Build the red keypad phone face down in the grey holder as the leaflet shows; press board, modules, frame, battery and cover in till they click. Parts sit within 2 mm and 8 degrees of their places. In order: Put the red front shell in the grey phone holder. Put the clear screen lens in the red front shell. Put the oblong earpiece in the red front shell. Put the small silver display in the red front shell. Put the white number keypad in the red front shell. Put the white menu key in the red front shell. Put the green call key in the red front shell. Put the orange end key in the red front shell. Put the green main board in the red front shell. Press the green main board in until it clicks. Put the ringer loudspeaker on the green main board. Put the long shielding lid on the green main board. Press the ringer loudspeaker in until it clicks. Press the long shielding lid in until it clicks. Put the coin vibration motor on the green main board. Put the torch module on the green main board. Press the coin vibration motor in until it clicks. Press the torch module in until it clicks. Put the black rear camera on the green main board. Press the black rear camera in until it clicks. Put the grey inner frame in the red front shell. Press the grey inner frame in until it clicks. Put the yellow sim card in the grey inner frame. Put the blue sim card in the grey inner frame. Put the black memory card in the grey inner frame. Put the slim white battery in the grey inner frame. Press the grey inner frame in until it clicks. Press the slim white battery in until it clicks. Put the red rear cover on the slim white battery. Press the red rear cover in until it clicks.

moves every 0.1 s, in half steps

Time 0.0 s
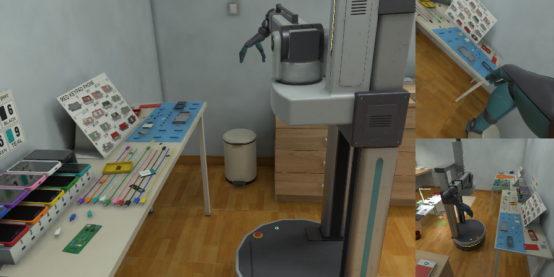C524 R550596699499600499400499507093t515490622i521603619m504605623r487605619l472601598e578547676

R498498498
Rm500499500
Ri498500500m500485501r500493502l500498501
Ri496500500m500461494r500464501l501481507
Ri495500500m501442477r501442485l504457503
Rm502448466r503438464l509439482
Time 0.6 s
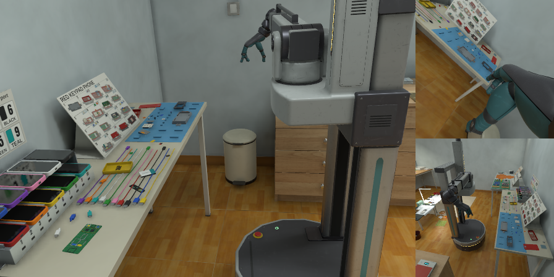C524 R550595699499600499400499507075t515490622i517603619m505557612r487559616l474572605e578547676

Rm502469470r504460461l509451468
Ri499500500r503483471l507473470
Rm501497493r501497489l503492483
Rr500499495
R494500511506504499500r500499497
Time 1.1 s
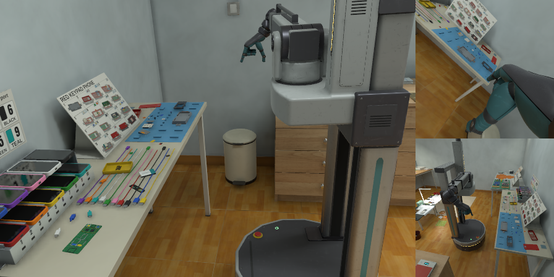C524 R550595699499600500400499507065t515490622i516603619m506537587r491532580l481532572e578547676

R488500531514510497500l501500499
R458504526509510492500l501500499
R420508505497504484500
R395512492490500478500
R390512486490498478500
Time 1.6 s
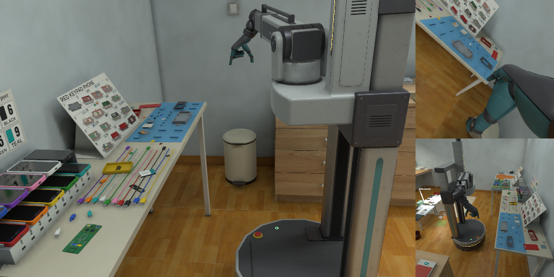C524 R533598702513599499402513512065t515490622i516603619m506537587r491531579l482532571e561546678

R389512485488498478500
R391512484488500478500
R391514484488500478500
R391514482488500478500
R391514484488502478500
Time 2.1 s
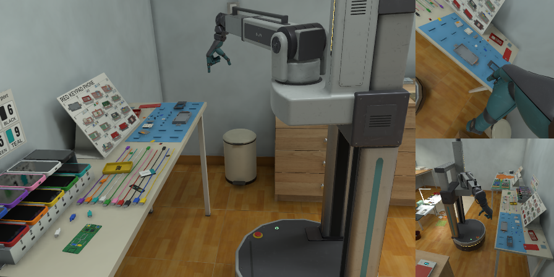C524 R504602697534593487407536508065t515490622i516603619m506537587r491531579l482532571e526547682

R391514484488502480500
R391514484488502478500
R393514484490502478500
R391516484490502478500
R393516484490504480500
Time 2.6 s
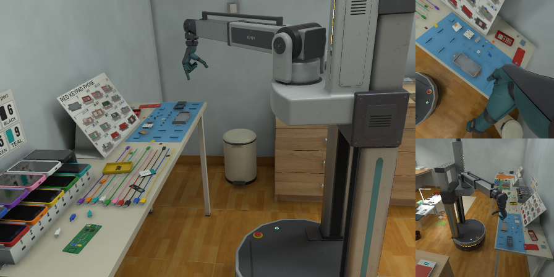C524 R475606693553581477417556505065t515490622i516603619m506537587r491531579l482532571e490550686

R410512487491504483500
R435508490493502487500
R462504493497500493500
R485502497
hold
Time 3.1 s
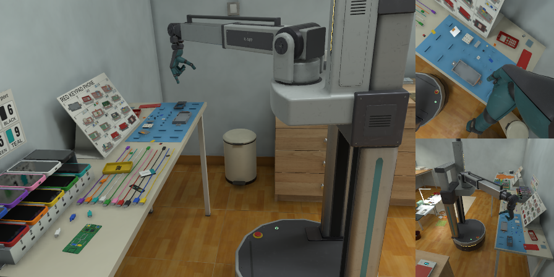C524 R464607691560575473422563504065t515490622i516603619m506537587r491531579l482532571e471553688

hold
hold
B501495500
B504483500
B507468500
B509456500
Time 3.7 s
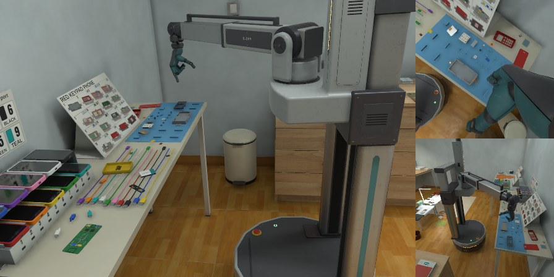C524 R463606698560576473422563504065t515490622i516603619m506537587r491531579l482532571e470553695

B510452500
B510453500
B508462501
B506475501
hold
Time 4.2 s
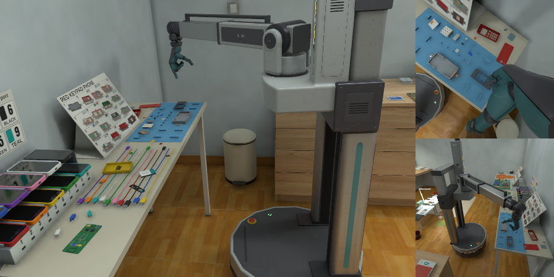C524 R459607721560575473422563504065t515490622i516603619m506537587r491531579l482532571e467552717

hold
hold
hold
hold
hold
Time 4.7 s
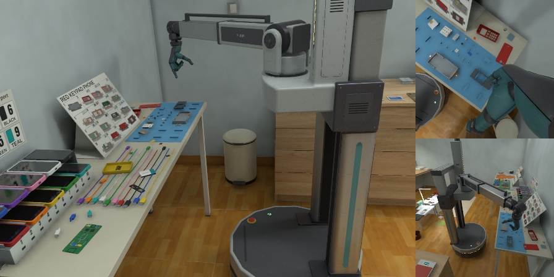C524 R459607721560576473422563504065t515490622i516603619m506537587r491531579l482532571e467553717

hold
hold
R500500500500502500500
hold
hold
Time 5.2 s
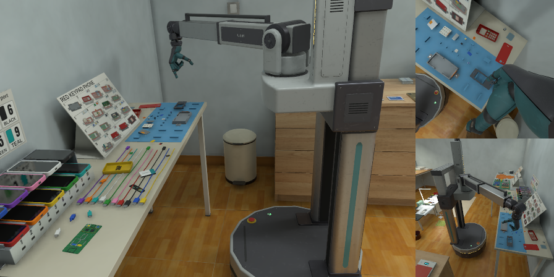C524 R459607721559576472422563504065t515490622i516603619m506537587r491531579l482532571e467553717

hold
hold
hold
R496498499
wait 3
R496500468500504500500
R492498434500508500500
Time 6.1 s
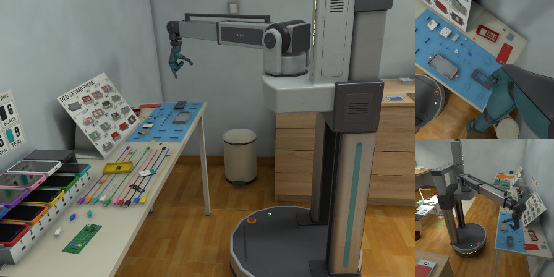C524 R459607718559576471422563505065t515490622i516603619m506537587r491531579l482532571e467553715

R487498413500512500500
R487496401498514500500
R486496397498514498500
R486498397498516498500
R484498397498516500500
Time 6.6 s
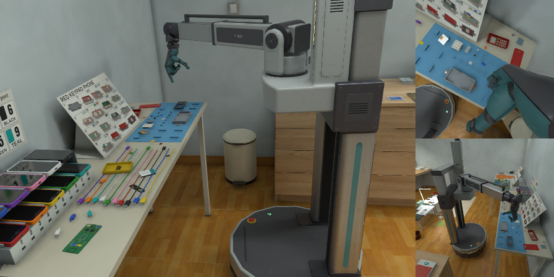C524 R456606691555575464424563515065t515490622i516603619m506537587r491531579l482532571e468552691

R484498397498516500500
R486498397496516501500
R487496399496514501500
R487496399498514500500
R485498399498514500500
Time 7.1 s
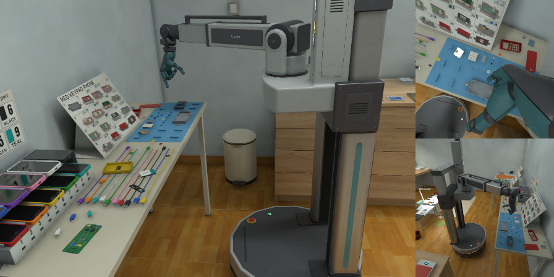C524 R452606663549575455426563525065t515490622i516603619m506537587r491531579l482532571e469552666

R485498399498514500500
R486498397496516501500
R487498399496516503500
R487498399498514502500
R487496399498514500500
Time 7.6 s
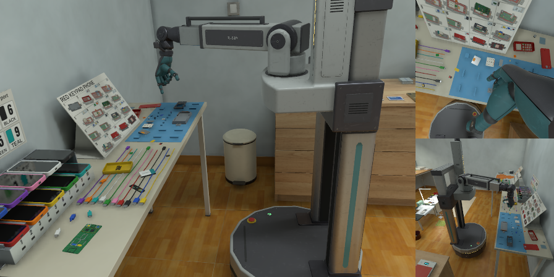C524 R449605634542575448430563534065t515490622i516603619m506537587r491531579l482532571e471551641

R487496399498516500500
R487498399496516501500
R487498399496514501500
R485498401498514502500
R486498407498514502500
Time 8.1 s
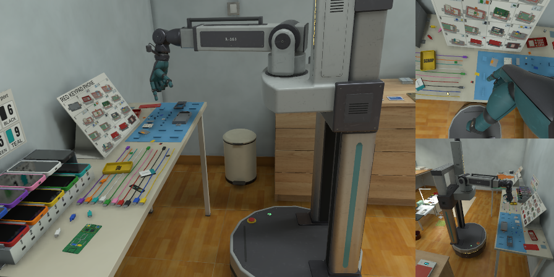C524 R445604606533574442435563543065t515490622i516603619m506537587r491531579l482532571e472551617

R490498425498512500500
R492498449498508500500
R496500476
hold
R498500500
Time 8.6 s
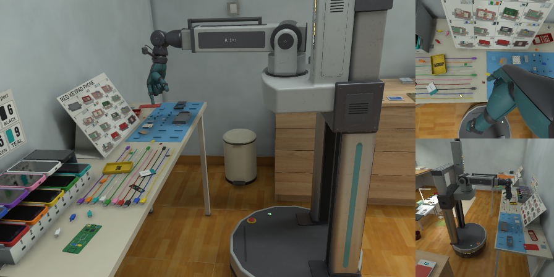C524 R444604593529574439437563546065t515490622i516603619m506537587r491531579l482532571e473551607

hold
Rt500502500i500499500
Rt500505500i500496501
R498500502t500509500i500493502
Rt500510500i499491503
Rt500510499i499490501
Rt500511493i500489494
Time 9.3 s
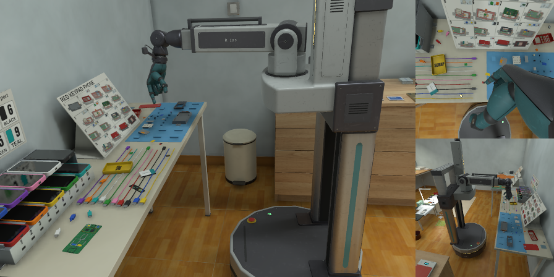C524 R444604593529574439437563546046t515503622i515591621m506537587r491531579l482532571e473551607

Rt500511487i500492493
Rt500509488i500495493
Rt500502496i500496493
Rt500501498
Rt500505498i500495499m500499499r500500498l501500499
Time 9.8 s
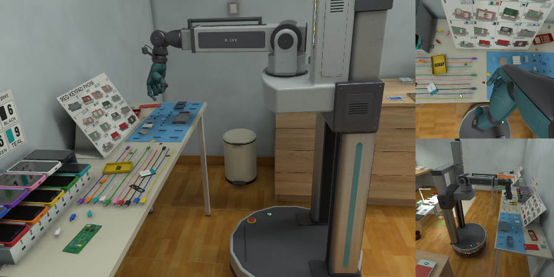C524 R444604593529574439437563546032t515513610i515582611m506537587r491531579l482532571e473551607

Rt500501497i500499498m500499500r500500499l501500500
Rt500503500i501496499m500499499r500500499
Rt500506500i501492497m500499496r500499496l501500497
Rt500499500i500501499m500501500r500499500l500500501
Rm500501501r500500501
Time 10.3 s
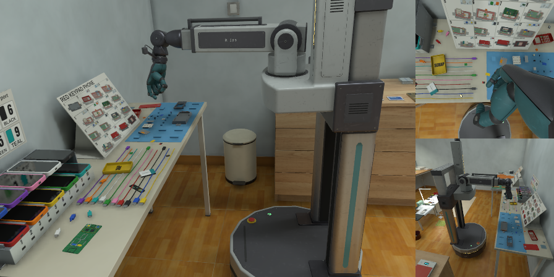C524 R444604593529574439437563546025t515517609i516578609m507536585r491531577l482532569e473551607

Rr500500502
hold
R498500502
Rr500500499
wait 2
B503501500
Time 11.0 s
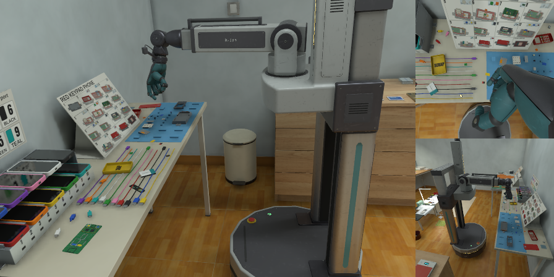C524 R444604593529574439437563546030t515514608i515581609m506537586r491531578l482532571e473551608

B512506500
B523513500
B534519500
B543523500
B550526500
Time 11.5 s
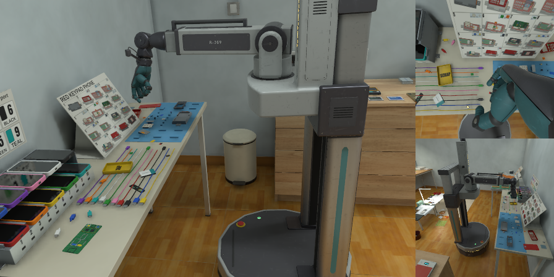C524 R426604585529574439437563546030t515514608i515581609m506537586r491531578l482532571e457551601

B553528500
B551528500
B548527500
B541522500
B532517500
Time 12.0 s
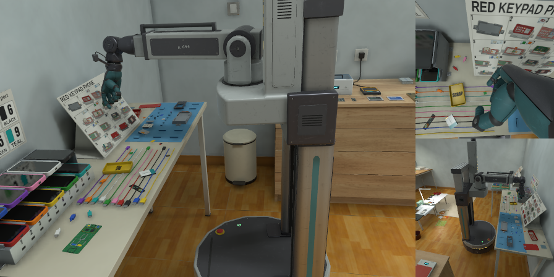C524 R399604573530574439437563546030t515514608i515581609m506537586r491531578l482532571e431551588

B520511500
hold
hold
hold
hold
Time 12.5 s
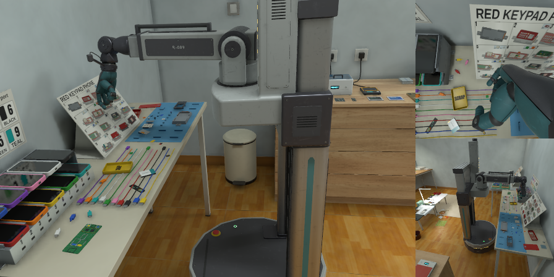C524 R396604572529574439437563546030t515514608i515581609m506537586r491531578l482532571e425551586

hold
hold
hold
R502510532505494503500
R504520564509488506500
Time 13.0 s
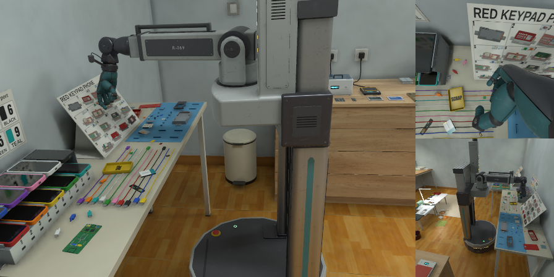C524 R396605576530576442435561545030t515514608i515581609m506537586r491531578l482532571e426551587

R506528586512484508500
R508532596512482508500
R511534598514482510500
R511532600514482510500
R511532602514482510500
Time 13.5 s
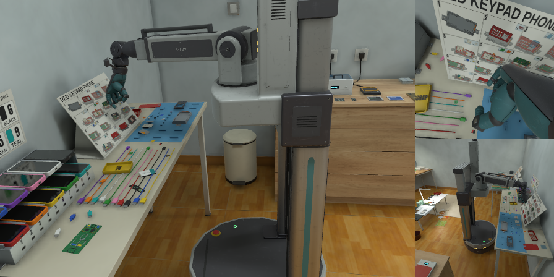C524 R399614603532584456423550539030t515514608i515581609m506537586r491531578l482532571e429557605

R509534600514482512500
R509534600514482512500
R511534600514482512500
R511534600514482512500
R511534598514482512500
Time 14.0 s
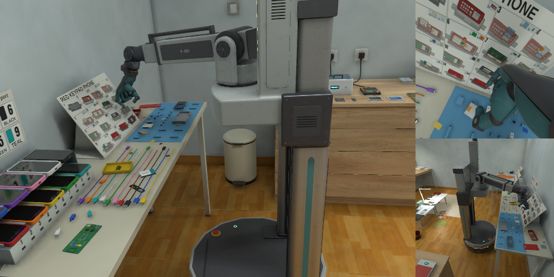C524 R402624631528592472412536530030t515514608i515581609m506537586r491531578l482532571e433565624

R509532598513484514500
R511532600513484514500
R511534600512484512500
R511534600512484512500
R511534598513484514500
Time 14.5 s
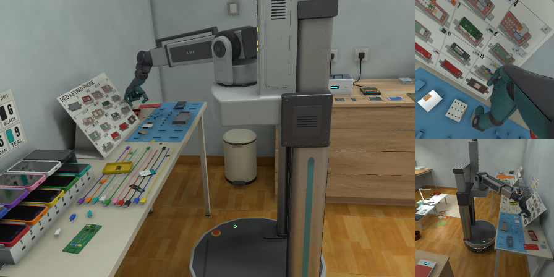C524 R405633659519597485404522519030t515514608i515581609m506537586r491531578l482532571e439574645

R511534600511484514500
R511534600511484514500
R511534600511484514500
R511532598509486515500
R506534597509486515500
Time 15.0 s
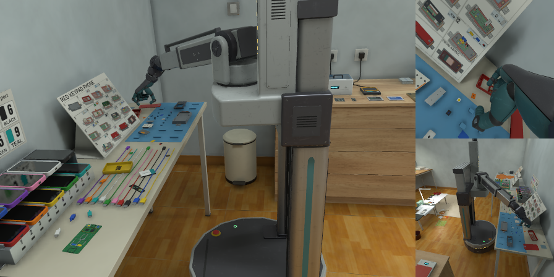C524 R407642687506600496400507505030t515514608i515581609m506537586r491531578l482532571e445584670

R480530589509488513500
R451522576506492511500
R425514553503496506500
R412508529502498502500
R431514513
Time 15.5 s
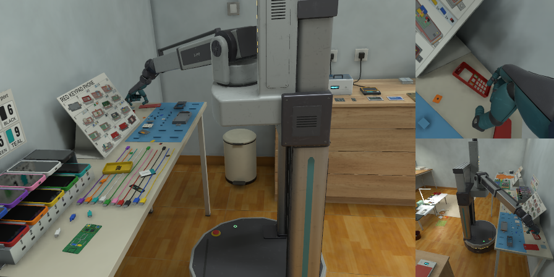C524 R391647703500600499400500499030t515514608i515581609m506537586r491531578l482532571e434591688

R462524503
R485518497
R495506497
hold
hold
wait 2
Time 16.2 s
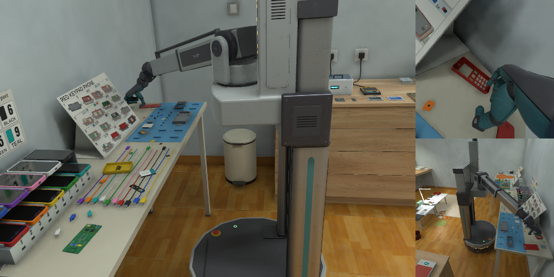C524 R388651703500600500400500499030t515514608i515581609m506537586r491531578l482532571e430594688

R497500496
hold
hold
hold
R485482495
R469470488
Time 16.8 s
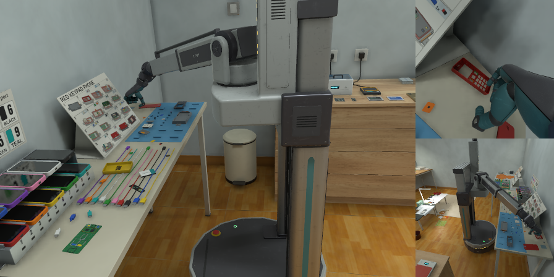C524 R387649703500600500400500499030t515514608i515581609m506537586r491531578l482532571e429593688

R447480480
R432498476
R448516483
R478528494
R496520499
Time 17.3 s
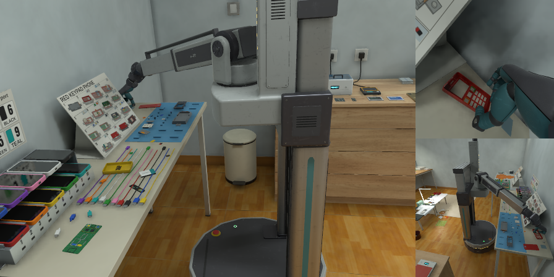C524 R375650699501600500400501499030t515514608i515581609m506537586r491531578l482532571e418594685

hold
hold
hold
R497516484
R496530470502500498500
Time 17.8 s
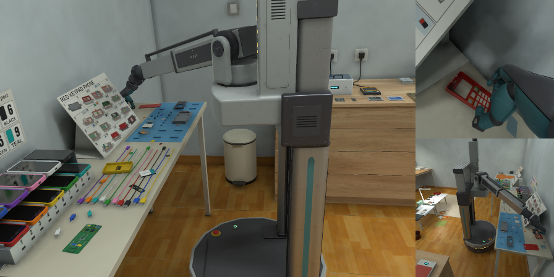C524 R375653696500600500400500499030t515514608i515581609m506537586r491531578l482532571e418596683

R497530476
R498524490
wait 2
Rt500501500i500499500
Rt500504499i500495499m500499499r500500498l501500499
Rt500505499i501494499m500498496r500499496l501500497
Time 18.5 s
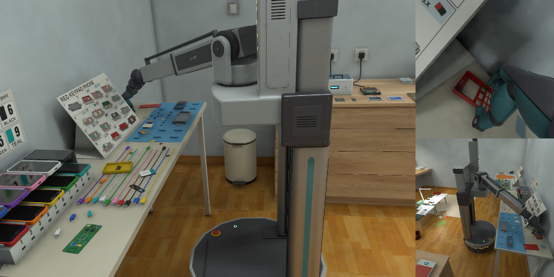C524 R375657694501600500400501499029t515514608i515581609m506536586r491531578l482532570e418600680

Rl502499496
Rm500498496r500499496l501499496
R500498498t501505499i501496498m500498496r500499496l501499496
R498494498m500499496r500499496
R498490500i501497498m500499496r500499496l501500498
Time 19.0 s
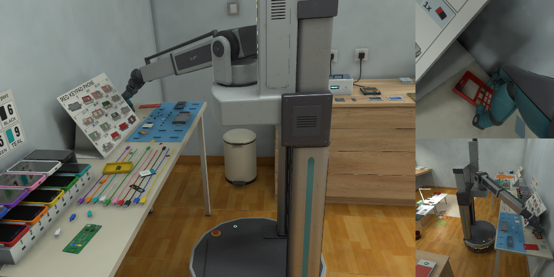C524 R375656694501600500400501499024t516517607i516578607m507533580r492530573l483531564e418599680

R498486500t500505499i500495498m500499497r500499496l501500498
R500480500t500506499m500499496r500499496l501500497
R500478498i501493497m500499496r500499496l501500497
R500486498t500507498m500499496r500499496l501500497
R498494500m500500496r500500496
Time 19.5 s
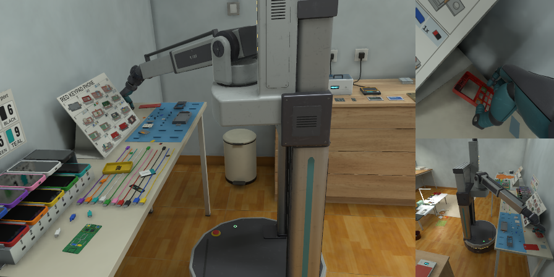C524 R375652694501600500400501499023t516517608i516578606m507532574r492528568l483530560e418595680

Rl501501498
hold
R502496498m500500498r500500497
R513480495
R531464494
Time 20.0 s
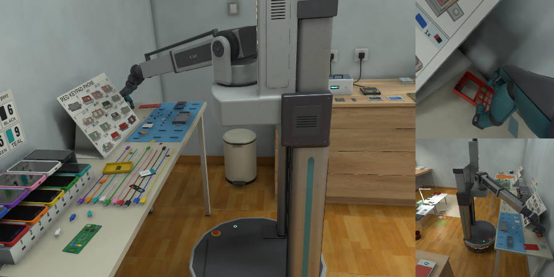C524 R376650694501600500400501499023t516517607i516578606m507532571r492528565l483531557e419594680

R563472488
R590490483
R602498481500504500500
R602500479500514498500
R593500476498532498500
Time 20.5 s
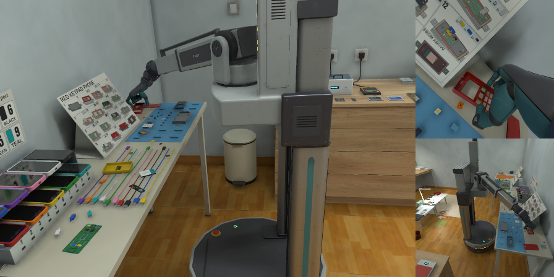C524 R400646690501600501400501504023t516517607i516578606m507532570r492528565l483531557e441590673

R581498478498548500500
R562496482498558500500
R542496484500562498500
R532498484500564498500
R530498486500564500500
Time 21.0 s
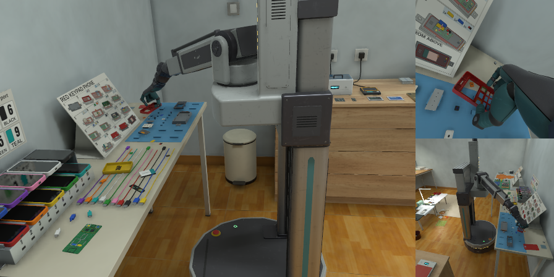C524 R416646685500600498416501554023t516517607i516578606m507532570r492528565l483531557e455588654

R530496486500566500500
R528496487500566500500
R528496485500564500500
R528498485502564500500
R528498487502564500500
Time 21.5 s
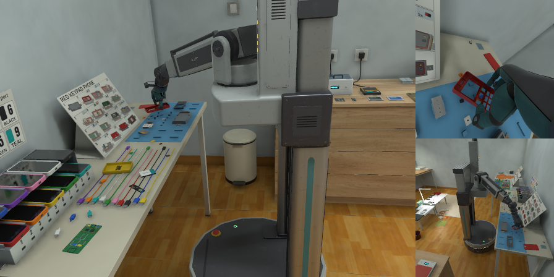C524 R425645681498600498463501593023t516517607i516578606m507532570r492528565l483531557e455587640

R528498487500566500500
R528498487500566500500
R528498487502564500500
R528498487502564500500
R530498486500566498500
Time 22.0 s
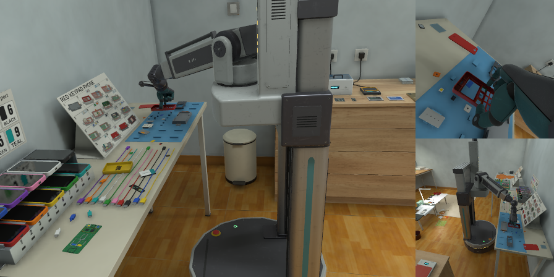C524 R434644677496600500523501597023t516517607i516578606m507532570r492528565l483531557e450586633

R530498486500566498500
R528498487500566500500
R528496487500566500500
R528496487500566498500
R528498487500566498500
